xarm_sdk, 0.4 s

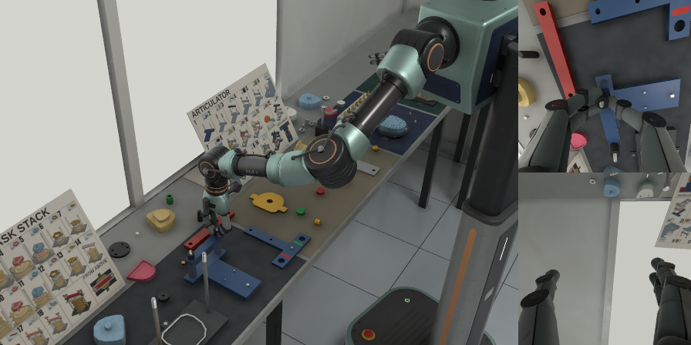R 474 -244 1134, 97 4 -25, -7 99 -12, 126, tips 0 -75 146, 12 74 147, -12 74 147. L 372 604 904, 4 0 -100, -100 6 -4, 6, tips 0 12 144, 12 -11 146, -12 -11 146. Base. Camera -611 1382 2019, 58 -56 -59, -69 -73 0
right.set_servo_cartesian([474.4, -243.8, 1134.4, -153.7, 74.1, -150.6])
right.set_gripper_position(850)
right.move_thumb(0.0, -74.9, 145.6)
right.move_index(11.5, 73.6, 146.7)
right.move_middle(-11.5, 73.6, 146.7)
left.set_servo_cartesian([371.6, 604.3, 904.3, -177.6, -0.1, -93.3])
left.set_gripper_position(41)
left.move_thumb(0.0, 12.0, 144.4)
left.move_index(11.5, -11.5, 145.8)
left.move_middle(-11.5, -11.0, 145.7)
base.move(0.0, 0.0, 0.0)

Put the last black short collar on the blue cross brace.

right.set_servo_cartesian([474.3, -243.7, 1134.5, -153.9, 74.1, -150.7])
left.set_servo_cartesian([371.5, 604.2, 901.7, -177.5, 0.0, -93.4])
left.set_gripper_position(0)
left.move_thumb(0.0, -6.1, 135.4)
left.move_index(11.5, 4.3, 138.3)
left.move_middle(-11.5, 3.0, 139.0)
base.move(0.1, 0.0, 0.0)
